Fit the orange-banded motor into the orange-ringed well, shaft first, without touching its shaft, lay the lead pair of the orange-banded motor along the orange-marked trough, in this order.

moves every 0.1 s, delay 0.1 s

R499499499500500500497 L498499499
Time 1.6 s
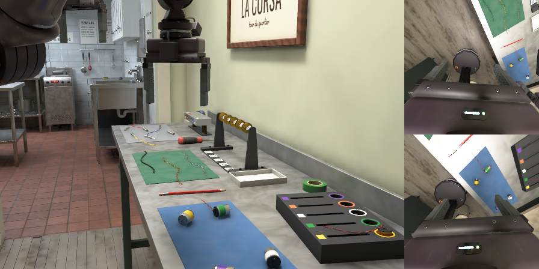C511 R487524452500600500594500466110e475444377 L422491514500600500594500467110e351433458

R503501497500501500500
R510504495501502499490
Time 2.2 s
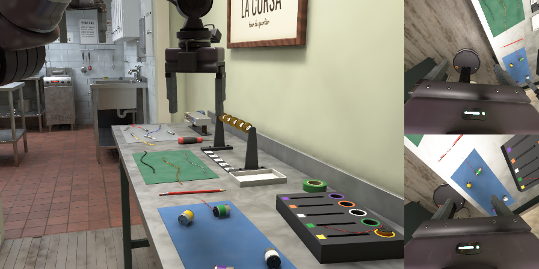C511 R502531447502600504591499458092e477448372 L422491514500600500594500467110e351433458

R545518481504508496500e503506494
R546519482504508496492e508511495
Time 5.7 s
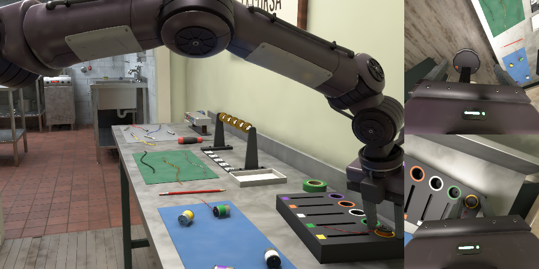C511 R584577416523595520564500423029e498485379 L422491514500600500594500467110e351433458

hold
hold
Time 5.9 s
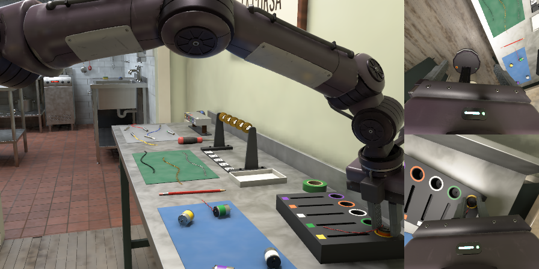C511 R584577416524595520564500423023e498485379 L422491514500600500594500467110e351433458

hold
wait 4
R497491498
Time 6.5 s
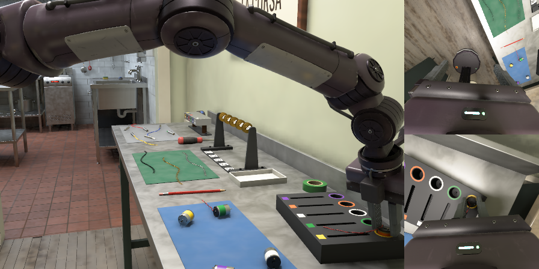C511 R584577416524595520564500423023e498485379 L422491514500600500594500467110e351433458

R497483499
R497476499
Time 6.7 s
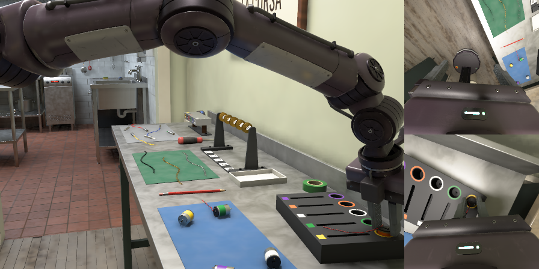C511 R584575416524595520564500423023e497484379 L422491514499600500594500467110e351433458

R496473500
R494473511
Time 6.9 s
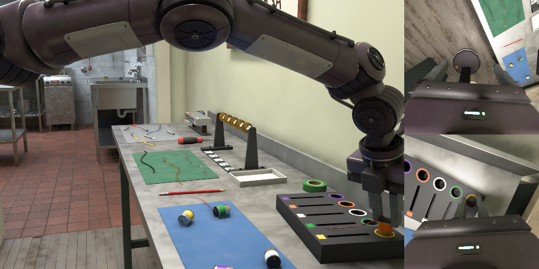C511 R584570416524595520564500423023e497481378 L422491514499600500594500467110e351433458

R493476524
R492485537
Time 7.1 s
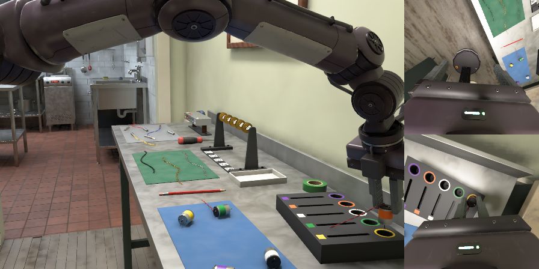C511 R583564420524595520564500423023e496478380 L422491514500600500594500467110e351433458

R491495546
R492500548
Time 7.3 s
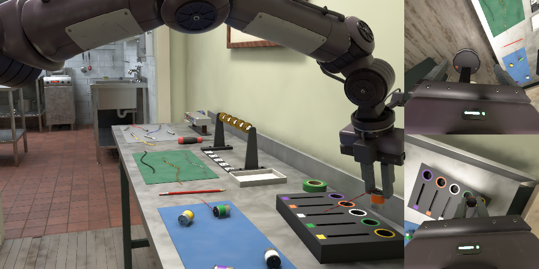C511 R582562429524595520564500423023e497476386 L422491514500600500594500467110e351433458

R492501545
R493503534
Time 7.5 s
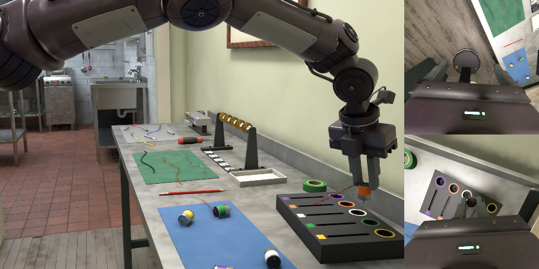C511 R581563441524595519564500423023e498476393 L422491514499600500594500467110e351433458

R494506523
R496509515 L498499498
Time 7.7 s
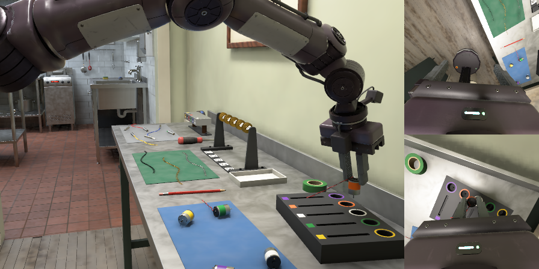C511 R580564448524595519564500423023e498476397 L422491514500600500594500467110e351433458

R496509510
R497505505
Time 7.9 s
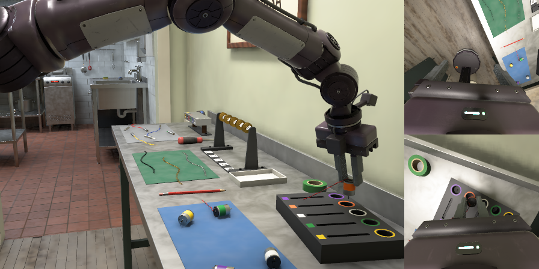C511 R579567451524595520564500423023e498477400 L422491514500600500594500467110e351433458

R498500501
R498497499500500500500
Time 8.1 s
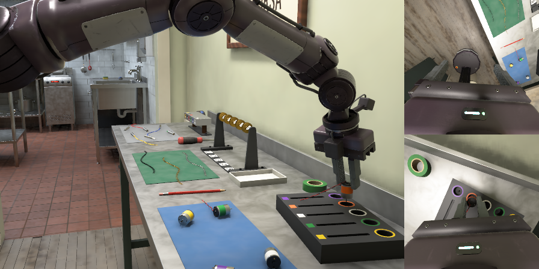C511 R579568452524595520564500423023e498477400 L422491514500600500594500467110e351433458

hold
hold
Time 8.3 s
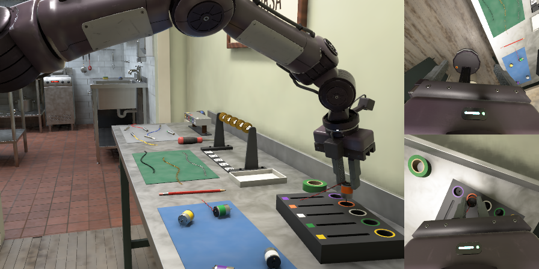C511 R579568452524595520564500423023e498477400 L422491514500600500594500467110e351433458

R499503499
R499506499
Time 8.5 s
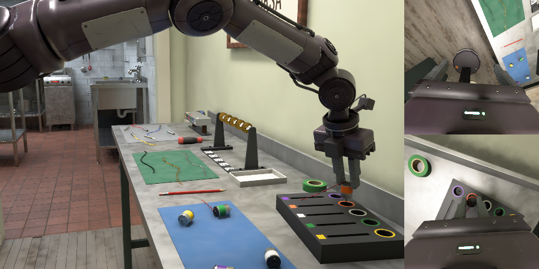C511 R579568452524595520564500423023e498478401 L422491514500600500594500467110e351433458

R499506499
R498505498
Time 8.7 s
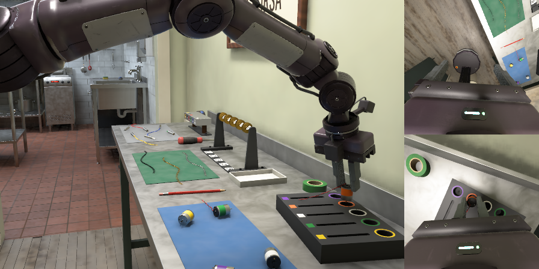C511 R579570452524595520564500423023e498479401 L422491514500600500594500467110e351433458

R498505498
R498504499
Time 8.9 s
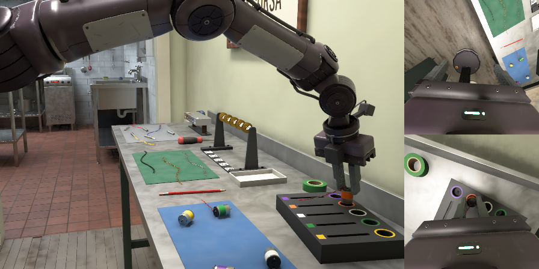C511 R579571452524595519564500423023e498479401 L422491514499600500594500467110e351433458

R498506499
R498509498
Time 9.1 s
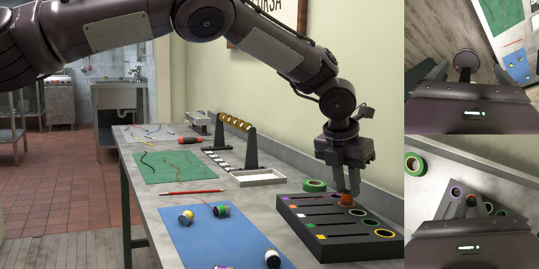C511 R579573452524595520564500423023e499480401 L422491514500600500594500467110e351433458

R498509498
R498508498
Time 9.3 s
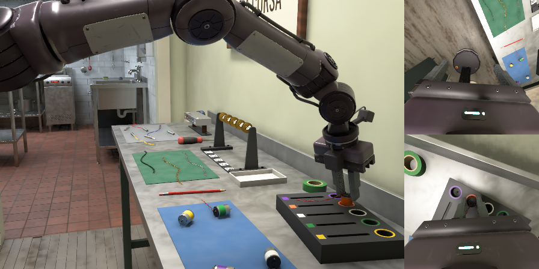C511 R579575452524595520564500423023e499481402 L422491514500600500594500467110e351433458

hold
hold
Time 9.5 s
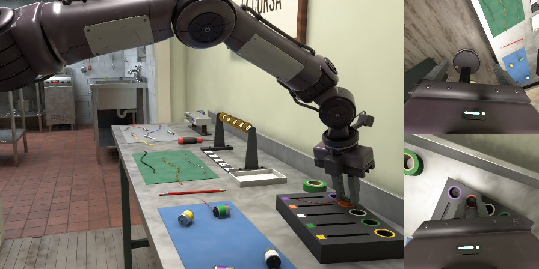C511 R579577452524595520564500423023e499482402 L422491514500600500594500467110e351433458

R498499499
hold
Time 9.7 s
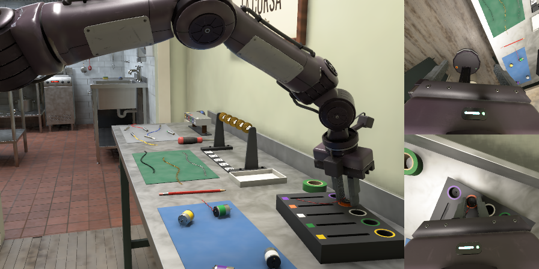C511 R579577452524595520564500423023e499482402 L422491514500600500594500467110e351433458

hold
R498499498500500500510
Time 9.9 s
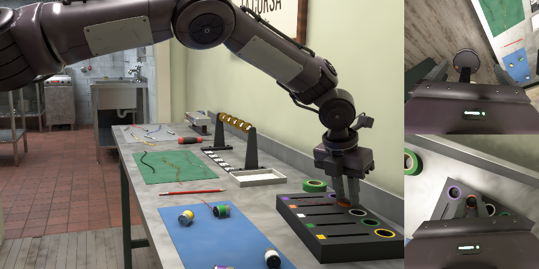C511 R579577452524595520564500423023e499482402 L422491514500600500594500467110e351433458

hold
hold
hold
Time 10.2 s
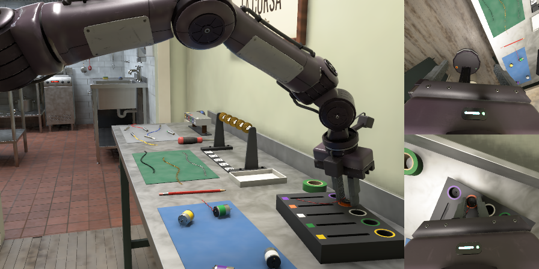C511 R579577452524595520564500423032e499482402 L422491514500600500594500467110e351433458

R498498499
R498492499
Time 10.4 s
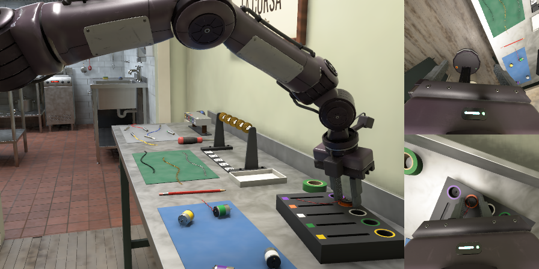C511 R579577452524595520564500423033e499482402 L422491514500600500594500467110e351433458

R497485500500501499500
R492483501500505499500
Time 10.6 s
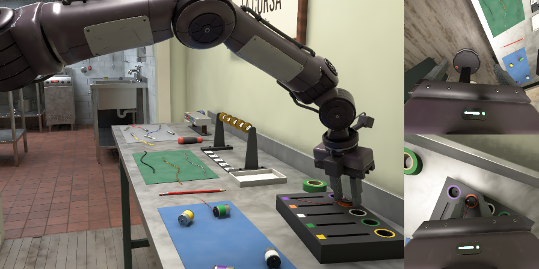C511 R579575452524595520564500423033e499480401 L422491514499600500594500467110e351433458

R488487500500510500497
R485492501500514500500e498493499
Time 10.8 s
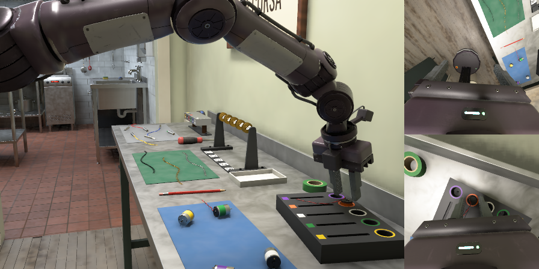C511 R578572452525595518559500420033e498479399 L422491514499600500594500467110e351433458

R482497502500516500500e498493500
R481499502500516500500
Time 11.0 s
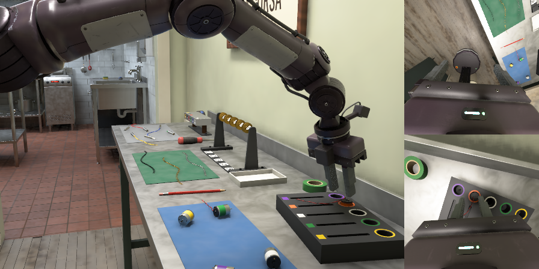C511 R574571453527595515550500413030e498477398 L422491514500600500594500467110e351433458

R482499501500516500495
R482499501500517500500
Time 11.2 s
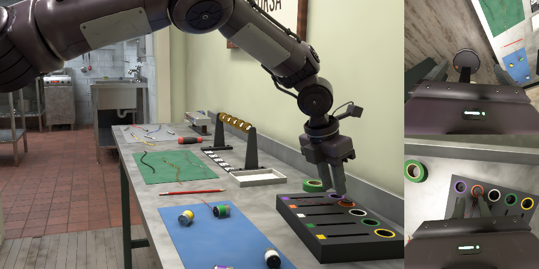C511 R570572453529595512538500408025e498476397 L422491514500600500594500467110e351433458

R481498502500517500500
R481499502500516500500
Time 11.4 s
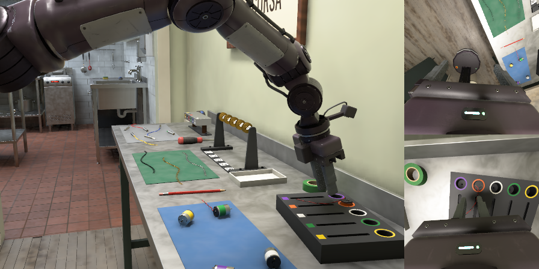C511 R567572454530595508525500403025e498476397 L422491514499600500594500467110e351433458

R481499502500516500496
R481500501500517501500
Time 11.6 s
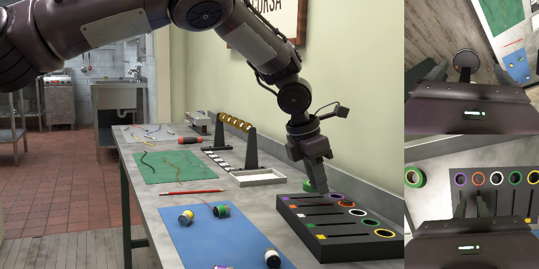C511 R563572455531595504513500401021e498476398 L422491514500600500594500467110e351433458

R482500502500516501500
R485504502500512500500e501505509
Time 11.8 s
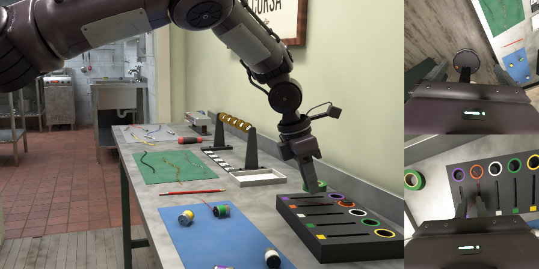C511 R559572455531595500500500400021e497475399 L422491514500600500594500467110e351433458

R489508500500509500500e503511506
R494510498500505500500e503511504
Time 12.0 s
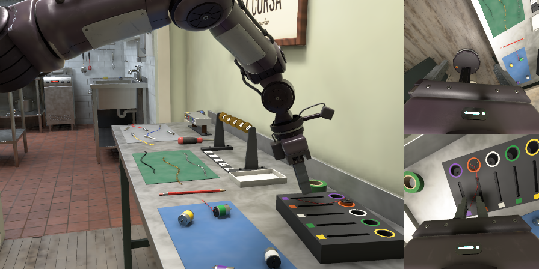C511 R556573456531595497491500400021e498478400 L422491514500600500594500467110e351433458

R498510498e502509505
R498506499
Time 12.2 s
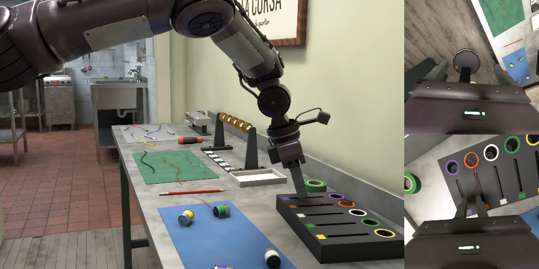C511 R556576455531595496488500401021e499480400 L422491514500600500594500467110e351433458

hold
hold
